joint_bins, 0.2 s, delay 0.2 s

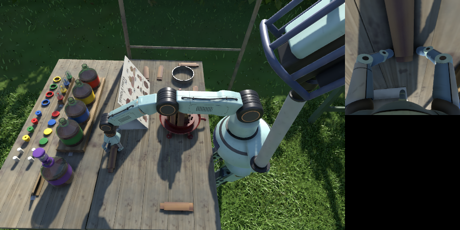R joints -2 74 44 0 54 35, 672 24 17, 3 0 -100, 84 -54 2, 108, tips 0 -31 146, 37 21 147, -98 57 127. Torso joints 300. Base. Camera 337 651 1165, 0 -61 -79, -100 -3 3

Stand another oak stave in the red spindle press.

128 128 128 128 128 128 188 128 128 128 124 125 129 128 128 128 128 128 128 128
